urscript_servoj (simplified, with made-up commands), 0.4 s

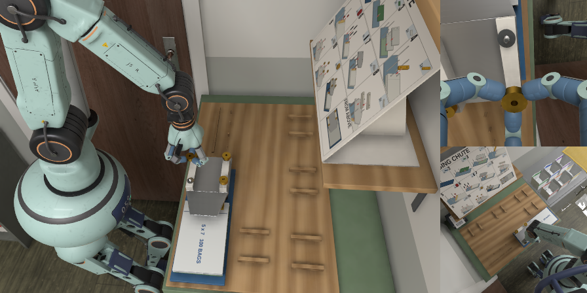R joints -9 -1 137 0 36 -135, 283 48 133, -1 2 -100, -81 59 2, 20, tips 0 -18 132, 16 8 132, -16 8 132. Torso joints 271. Base. Camera 482 -574 932, -12 64 -76, 99 11 -6
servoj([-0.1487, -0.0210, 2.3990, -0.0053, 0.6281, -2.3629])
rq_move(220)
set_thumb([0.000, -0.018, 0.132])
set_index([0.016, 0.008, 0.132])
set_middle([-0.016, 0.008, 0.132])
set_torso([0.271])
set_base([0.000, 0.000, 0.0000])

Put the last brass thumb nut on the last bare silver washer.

servoj([-0.0034, 0.0176, 2.4221, -0.0006, 0.5663, -2.8901])
rq_move(246)
set_thumb([0.000, -0.015, 0.130])
set_index([0.011, 0.006, 0.129])
set_middle([-0.011, 0.006, 0.129])
set_base([0.000, 0.000, -0.0001])
